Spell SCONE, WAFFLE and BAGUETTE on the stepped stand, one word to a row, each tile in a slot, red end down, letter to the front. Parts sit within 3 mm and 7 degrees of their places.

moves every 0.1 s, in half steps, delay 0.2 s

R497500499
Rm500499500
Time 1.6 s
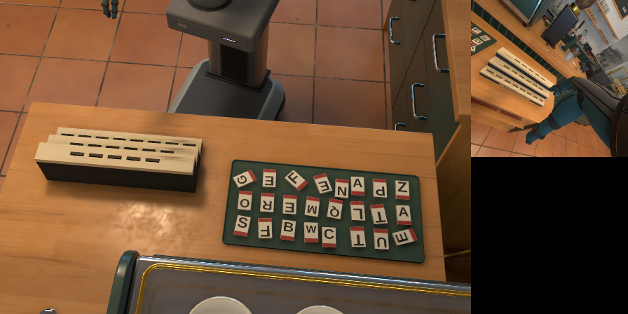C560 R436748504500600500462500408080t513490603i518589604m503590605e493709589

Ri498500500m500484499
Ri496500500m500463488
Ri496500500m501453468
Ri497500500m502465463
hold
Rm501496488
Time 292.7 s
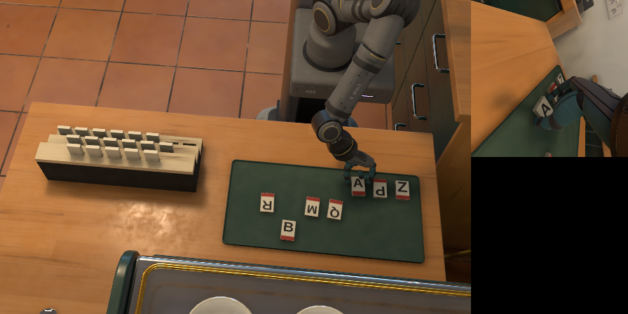C560 R585830423498595469600500496027t512512605i513566605m506536562e593727477

Rt500506500i500495500
hold
Rt500506500i500494500
Rt501506500i501494500
Rt501509498i501491498
Rt502522494i503479494m500500498
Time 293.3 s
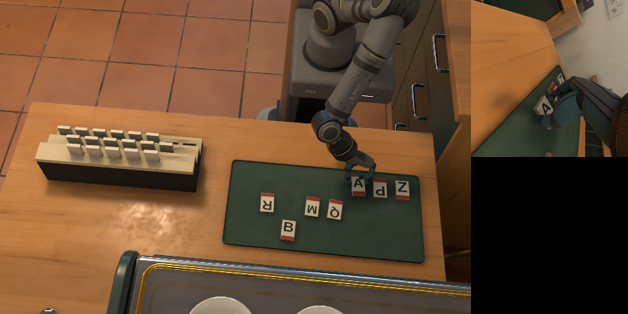C560 R585830423498595469600500496019t512517605i512562606m506536562e593727477

Rt504532488i505469488m500500497
Rt503524492i503477492
Rt502515496i503485496m500500497
Rt501507499i502493499m500500497
R498496500
R498490502t501510498i501491498m500500497
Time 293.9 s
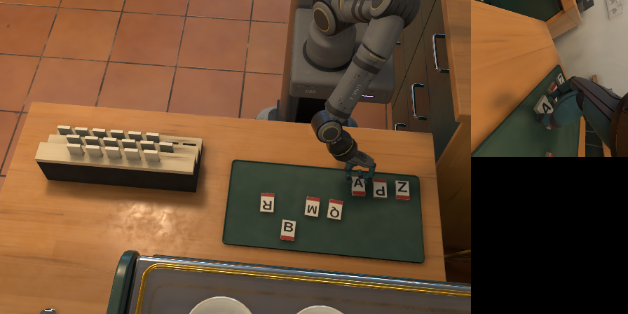C560 R585830423498595469600500496016t512519604i512560605m506536559e593727477

R494474504502504498500t501509498i501492498
R488454510506512498500m500500497
R476442521514528498500t501509498i501491498
R463440529522544495500t501511498i501489498m500501498
R445446533528558489500t501514497i501486497
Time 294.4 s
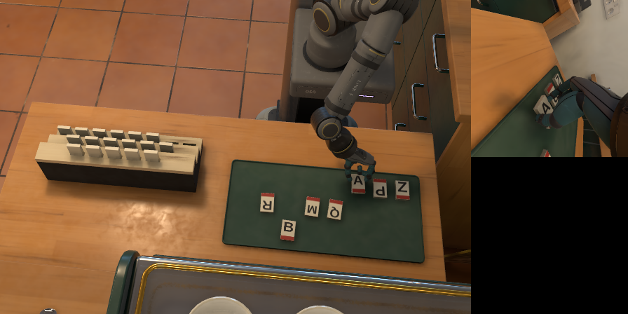C560 R585827423498595470600500494017t513518605i513560605m506536555e592725480

R429454536532566485500t501517496i502483496e475470539
R419462536532572481500t501516496i502485496m500501499e475478527
R411468536531574479500t501512497i501489497
R405472534529574475500i501489498
R401474534525572471500
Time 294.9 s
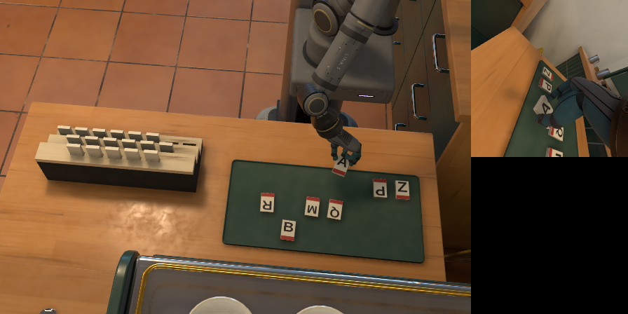C560 R572815431498600491588498453017t512519604i513560605m506538553e586717490

R397478533521572469500
R393480533517574468500
R389482533515574466500t501510498
R387484533511572464500i501489497
R387486531505572464500
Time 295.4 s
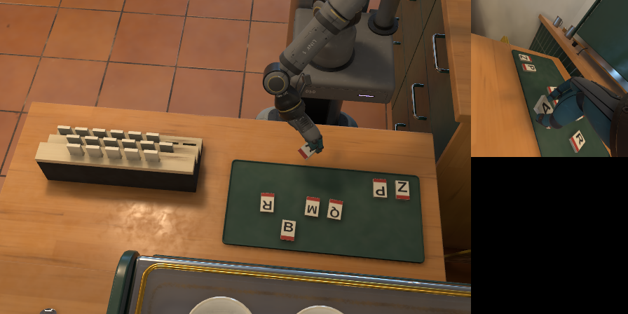C560 R551809439519598506548495412018t512519604i513561606m506538552e579716489

R387488531501572464500e441526463
R385490531497572464500e435528468
R385492531493572464500t501512497i501488497e429528474
R385494529487574464500t501513497i501487497e426526482
R387496529483574466500t501514497i502486497e428526490
